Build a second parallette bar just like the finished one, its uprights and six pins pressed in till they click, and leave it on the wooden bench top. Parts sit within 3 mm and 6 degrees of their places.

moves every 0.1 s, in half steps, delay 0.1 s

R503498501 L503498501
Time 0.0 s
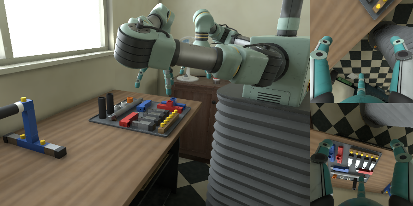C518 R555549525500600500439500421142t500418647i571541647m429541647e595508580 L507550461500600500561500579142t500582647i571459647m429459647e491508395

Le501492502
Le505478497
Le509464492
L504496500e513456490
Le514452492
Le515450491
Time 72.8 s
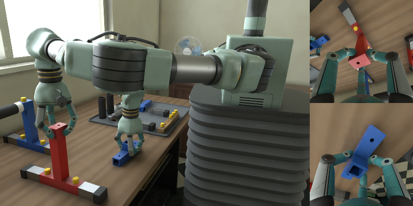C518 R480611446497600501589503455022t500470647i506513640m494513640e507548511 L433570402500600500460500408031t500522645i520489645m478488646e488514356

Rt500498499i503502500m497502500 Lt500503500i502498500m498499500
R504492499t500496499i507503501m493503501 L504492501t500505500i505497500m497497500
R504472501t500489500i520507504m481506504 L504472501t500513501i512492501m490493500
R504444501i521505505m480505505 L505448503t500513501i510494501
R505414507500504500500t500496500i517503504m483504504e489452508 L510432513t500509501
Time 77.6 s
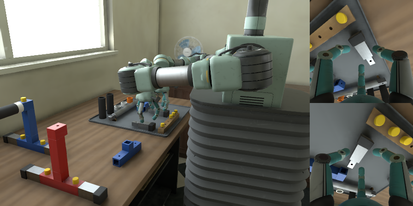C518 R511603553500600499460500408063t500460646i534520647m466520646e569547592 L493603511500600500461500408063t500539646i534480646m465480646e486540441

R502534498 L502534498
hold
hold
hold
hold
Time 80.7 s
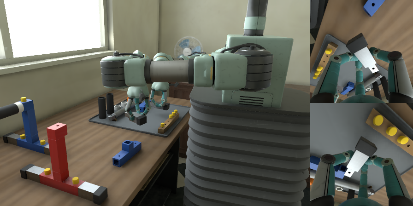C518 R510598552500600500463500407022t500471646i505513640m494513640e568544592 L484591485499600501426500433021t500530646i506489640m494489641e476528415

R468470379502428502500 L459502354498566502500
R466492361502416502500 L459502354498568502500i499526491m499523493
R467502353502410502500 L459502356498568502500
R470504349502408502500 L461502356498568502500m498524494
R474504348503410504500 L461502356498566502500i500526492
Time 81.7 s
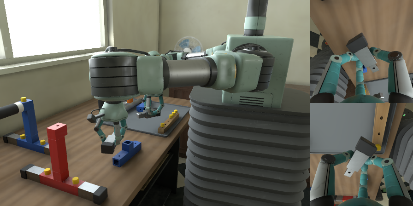C518 R499593500497600502565503424022t500471646i505513640m494513640e526541564 L467593429496600502402496517021t500531646i506489641m493489642e485520360

R495552394502438502500 L478554406496544503500
R498576434500460502500 L485576441498528502500
R501590465 L494586473t500465482i502524493m497522495
R503580490e510560484 L501576492
R502560498e511548490 L502558500
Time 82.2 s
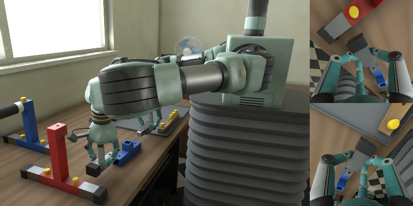C518 R497604480496600503589505454022t500471646i505513640m494513640e516545547 L462604411496600503410495544021t500531646i506489641m493489642e493524349

R502534500e507530495 L502532500
Re504514497 L502514500
hold
hold
hold
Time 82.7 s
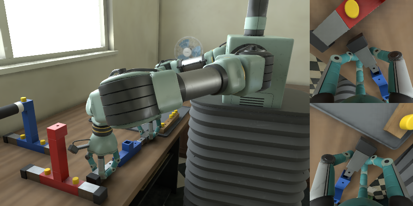C518 R497612480495600502589505455022t500471646i505513640m494513640e517551547 L462611411496600503411495545022t500531646i506489641m493489642e492528349

R502498502
hold
R503498504
R503500506 Lt500465481
hold
hold
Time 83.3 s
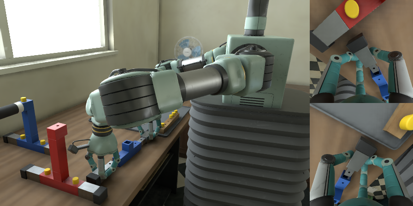C518 R497612480495600502589505455022t500471646i505513639m494513640e517551547 L462611411496600503411495545022t500531646i506489641m492489642e492528349

Lt500464480m498522494
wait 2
R504500497500502500500 L506502501498502500500
R503500492500504500500 L511502505t500463478i501525492m499524493
R500500488 L513502508500504500500
R497500482 L516502514500502500500
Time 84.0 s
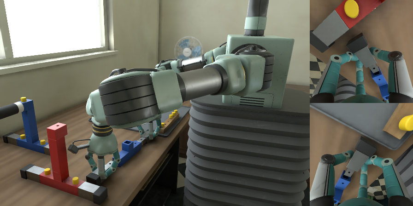C518 R497612480495600502589505455022t500471646i505513639m494513640e517551547 L462612411496600502411495545021t500531646i506489641m492489641e492528349

R493500481 L517502518t500461477i499526491m501524492
R491500477 L518502524t500460477
R488500473 L518502530
R486500470 L521502533i498526490
R483500468 L521502535
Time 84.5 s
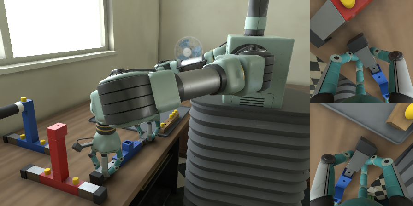C518 R496612476495600503588505454022t500471646i505513639m494513640e515551543 L465612414495600502411495546021t500531646i506489641m493490641e491528351

R483500466 L521502535
R485500468 L521502533
R488500473 L518502530
hold
R497500490 L510502513
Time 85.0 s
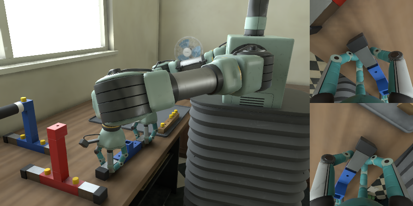C518 R493612470495600503588505454022t500471646i505513639m494513640e513551537 L468612420495600502411495546021t500531646i506489641m493490641e489529355

hold
hold
hold
hold
R502498502t500517493i491491493m509490493 L502500500t500478491i496512495m503510496
Rt500499500i499500500m501500500 L502496498t500499500i499500500m501500500
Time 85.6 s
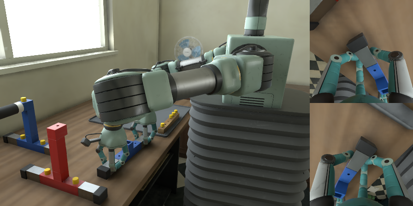C518 R492612469495600503588505454022t500471646i505513639m494513640e512551536 L468612421496600502411495546021t500531646i506489641m493490641e488529356

R504498501t500499500i501501500m499501500 Lt500502500i501499500m499499500
Rt500498500i502501500m498501500 L502496498t500503500i503499501m497499501
Rt500497500i503501500m497501500 Lt500503499i504499500m496499500
R502494502t500492500i513504503m487505503 L502492500t500507500i515495502m486495502
R504472501t500491500i518504505m483504504 L502468502i519494504m482494503
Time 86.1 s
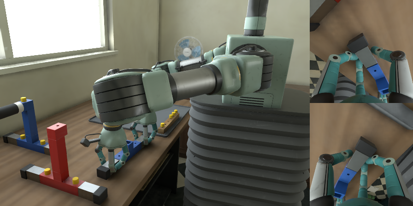C518 R493612469495600502588505454029t500467646i508515640m491515641e513551536 L468612421496600502411495546029t500536646i509487641m490487642e488529355

R504444501500500500500t500496500i518503505m483503504 L504438499t500503501i517495505m484495504
R508410503t500502500i513501503m488501503e490466501 L505400495t500498500i512497503m489497503e506440487
R514392510m493500502e486426514 L502374488t500496500
R528404536500498498500i504500501m496500501 L491364465500498498500m497500501
R540428569 L478366445497496496500m498500500
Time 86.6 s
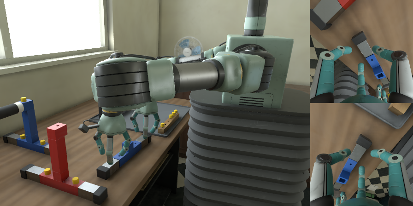C518 R494599470495600502589505454054t500463646i529518646m471518646e511545537 L468597419495600502411495546056t500538646i530482646m470482646e490522353

R555460599499496496500m498500500 L467372424i501500500
R564480618i501500500 L459378415497494496500
R567492630499494496500 L457380411499494496500
R570496631 L457382409499494494500
R572498633499494496500 L456384407497494494500
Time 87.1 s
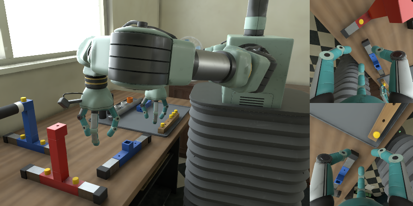C518 R504592490497600502590504456056t500463646i531518646m468518646e518537555 L461572404498600502410497543057t500537646i531481646m469482646e498509344

R572498631 L457388409497494496500
R572498633497494496500 L465406424
R570500631 L474426443498496498500
R566506624499496496500 L485456466
R560514609499496496500 L494476485
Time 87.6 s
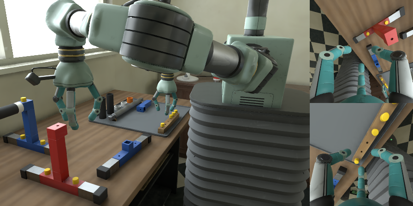C518 R518592516499600500591501459057t500463646i531518646m468518646e540535579 L453554389500600501408500540057t500537646i531481646m469482646e504501340

R544526579
R527536549
R513530522
hold
hold
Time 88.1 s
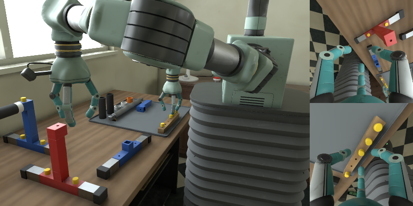C518 R524598528500600500592500461057t500463646i531518646m468518646e558536590 L452552388500600500408500540057t500537646i531481646m469482646e504499340

hold
hold
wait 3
R500498498 L505498503
hold
hold
